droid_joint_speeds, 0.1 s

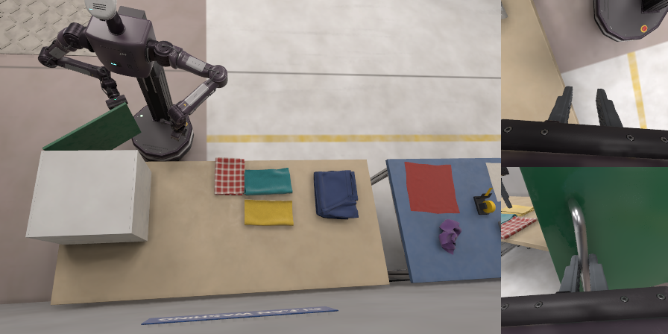R joints 9 52 -97 128 55 -10 14, 307 -18 1001, 79 56 -26, 58 -81 0, 12. L joints 92 80 -102 119 -79 0 28, 372 332 1021, -2 -8 -100, -99 17 0, 33. Torso joints 850. Base. Camera 1082 690 2686, -34 5 -94, -16 98 10

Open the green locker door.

[0.13, 0.34, -0.20, 0.09, -0.06, 0.22, 0.21, 1.00, 0.00, 0.00, 0.00, 0.01, 0.00, 0.00, 0.01, 0.70, 0.001, 0.000, 0.000, 0.00]
